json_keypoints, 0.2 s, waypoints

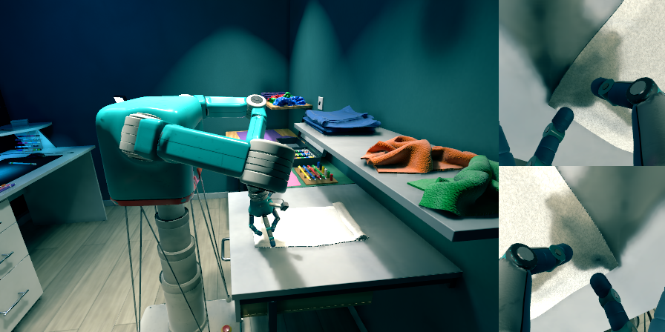R 346 -154 805, 16 0 -99, -98 -13 -16, 26, tips 0 -20 123, 96 0 108, 0 20 124, -96 0 108. L 356 68 804, 16 -2 -99, 96 -21 16, 26, tips 0 20 123, 96 0 108, 0 -20 123, -93 0 111. Base. Camera 267 -899 1298, 4 94 -33, 100 -5 -3
{"right": {"points": [327.5, -154.0, 923.0, 369.0, -150.6, 808.1, 323.7, -156.9, 800.9], "thumb": [0.0, -19.8, 123.0], "index": [96.0, 0.0, 108.4], "middle": [0.0, 19.9, 123.5], "ring": [-96.4, 0.0, 108.1]}, "left": {"points": [336.3, 69.6, 922.0, 377.7, 63.0, 807.2, 333.3, 72.6, 799.8], "thumb": [0.0, 19.7, 123.0], "index": [96.0, 0.0, 108.4], "middle": [0.0, -19.6, 122.9], "ring": [-93.0, 0.0, 111.4]}, "base": [0.0, 0.0, 0.000]}

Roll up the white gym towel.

{"right": {"points": [319.6, -151.4, 911.0, 357.2, -147.7, 794.8, 312.1, -154.3, 789.1], "thumb": [0.0, -19.9, 123.0], "index": [95.6, 0.0, 108.6], "middle": [0.0, 20.0, 123.5], "ring": [-96.7, 0.0, 108.5]}, "left": {"points": [329.3, 67.5, 910.3, 366.3, 61.5, 794.0, 322.2, 71.4, 788.4], "thumb": [0.0, 19.8, 123.0], "index": [96.3, 0.0, 108.0], "middle": [0.0, -19.7, 122.9], "ring": [-95.3, 0.0, 109.0]}, "base": [0.2, 0.0, 0.001]}
